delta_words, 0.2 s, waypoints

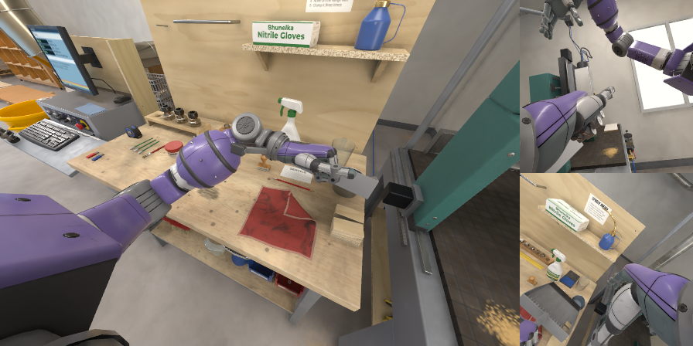R 241 -46 276, 0 100 -1, 43 1 90, 96, tips 15 -12 123, 21 106 124, 4 106 125, -13 107 122. L 138 254 213, 44 66 -61, -78 61 9, 0, tips 66 -95 79, 23 -47 57, 5 -39 61, -12 -39 64. Camera 1397, 0 67 74, 100 0 0

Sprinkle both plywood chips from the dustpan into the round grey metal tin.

R right 0 tipaway 0 L right 26 up 68 away 42 tipnear 13 tipleft 7t499499500i500498499m500497495r500496495
